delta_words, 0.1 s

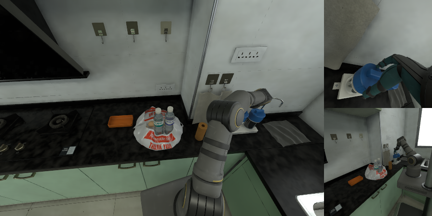R 485 541 533, 0 100 0, 52 0 85, 75, tips 13 -6 104, 17 74 107, 3 88 106. Base. Head -16 44. Camera 729, 0 69 72, 100 0 0

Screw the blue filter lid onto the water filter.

R left 1 up 1 near 31 ccw 1 open 5t500498500i501510499m500500500 B500500500 E500500
